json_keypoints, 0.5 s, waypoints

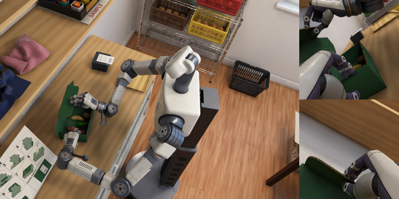R 594 -16 1093, 97 1 -25, 25 0 97, 0, tips 15 41 123, 23 53 125, 6 54 125, -10 41 57, -22 41 51. L 546 118 932, 2 -51 -86, -2 86 -51, 34, tips 15 -22 124, 24 -71 125, 7 -71 125, -10 -40 66, -21 -39 59. Base. Camera 275 860 2366, -7 -61 -79, -98 -9 15
{"right": {"points": [478.4, -17.7, 1123.5, 592.0, -15.9, 1083.6, 597.0, -15.8, 1103.0], "thumb": [15.1, 40.5, 123.2], "index": [23.5, 53.4, 125.4], "middle": [6.2, 53.6, 124.6], "ring": [-10.1, 41.3, 56.6], "little": [-21.5, 40.9, 51.1]}, "left": {"points": [543.1, 179.4, 1035.4, 545.1, 141.1, 918.4, 546.2, 94.5, 946.4], "thumb": [15.2, -22.0, 124.1], "index": [23.9, -71.4, 125.0], "middle": [6.8, -71.4, 125.2], "ring": [-9.8, -40.3, 66.4], "little": [-21.3, -38.7, 59.3]}, "base": [0.0, 0.0, 0.000]}

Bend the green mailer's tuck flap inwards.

{"right": {"points": [480.6, -19.0, 1057.0, 600.5, -16.1, 1046.3, 600.7, -16.0, 1066.2], "thumb": [17.2, 56.0, 116.7], "index": [21.8, 43.6, 121.2], "middle": [5.9, 44.0, 120.3], "ring": [-10.0, 43.3, 55.6], "little": [-21.2, 40.9, 50.9]}, "left": {"points": [543.9, 177.9, 1029.5, 544.7, 141.3, 912.2, 545.7, 95.6, 938.2], "thumb": [15.4, -21.9, 124.1], "index": [24.2, -71.3, 125.0], "middle": [7.1, -66.4, 125.1], "ring": [-10.0, -40.4, 65.7], "little": [-20.8, -38.7, 60.0]}, "base": [0.0, -0.2, -0.001]}
